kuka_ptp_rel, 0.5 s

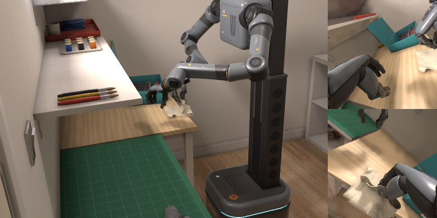R joints 29 44 -82 120 1 -82 94, 397 -50 851, -9 -2 -100, 100 -5 -9, 0, tips 16 40 123, 24 54 125, 6 53 125, -13 48 121. L joints 22 50 -38 103 76 -41 -30, 566 121 919, 12 -23 -97, -48 84 -26, 40, tips 17 -18 123, 26 -75 125, 6 -75 125, -15 -76 121. Torso joints 757. Base. Camera 957 1779 1581, -23 -90 -38, -96 27 -6

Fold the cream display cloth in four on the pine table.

R: PTP_REL {A1 2.93, A2 -0.99, A3 3.09, A4 -5.31, A5 11.04, A6 3.22, A7 -3.61}
